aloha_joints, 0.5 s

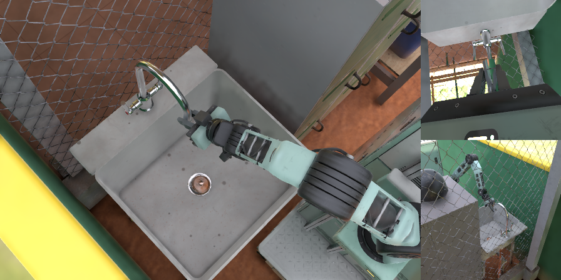R joints 49 36 -29 120 -5 -25 24, 364 -707 1088, 8 -80 -60, 99 10 0, 23. Torso joints 786. Camera 684 -379 2271, -26 -19 -95, -71 70 6
[0.860, 0.632, -0.513, 2.098, -0.086, -0.435, 0.420, 0.21, 0.786]

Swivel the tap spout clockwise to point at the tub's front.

[0.841, 0.637, -0.519, 2.089, -0.069, -0.422, 0.418, 0.15, 0.785]
